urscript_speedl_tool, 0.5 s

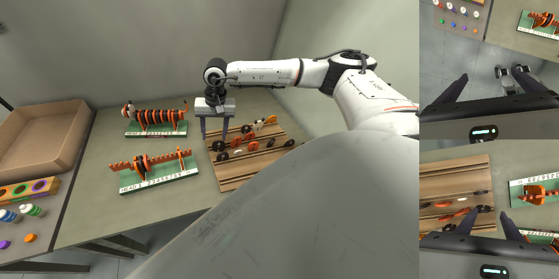R 18 465 416, 0 100 0, -100 0 2, 66. L -399 242 -21, 0 100 0, 79 0 61, 128. Base. Head -38 49. Camera 586, 0 76 65, 100 0 0

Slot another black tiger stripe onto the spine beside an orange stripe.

speedl(in_tool([-0.017, -0.037, 0.027, 0.00, 0.00, -0.06]), a=5) # right
rq_move(123) # right
speedl(in_tool([0.000, 0.000, 0.000, 0.00, 0.00, 0.00]), a=5) # left
rq_move(0) # left
set_base([0.000, 0.000, 0.000])
set_head([0.00, 0.00])
